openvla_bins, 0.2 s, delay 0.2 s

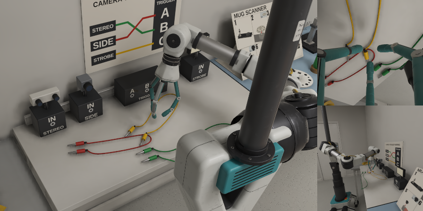R -4 27 1385, -22 85 48, 59 51 -63, 34, tips 0 -23 200, 20 11 200, -20 11 200. Camera 995, 7 -76 -64

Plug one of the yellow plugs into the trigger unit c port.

112 129 126 139 117 111 49 128 128 128 128 128 128 128 128 128
